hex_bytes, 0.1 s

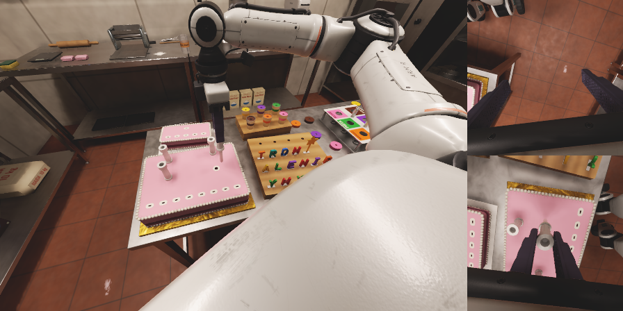R -44 316 368, 1 100 0, 24 -1 -97, 27. L -462 226 -81, -1 100 0, -78 -1 -63, 128. Base. Head -39 48. Camera 553, 0 75 67, 100 0 0

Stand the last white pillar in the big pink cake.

795818816800800800D1C800800800800800800000800800800800800
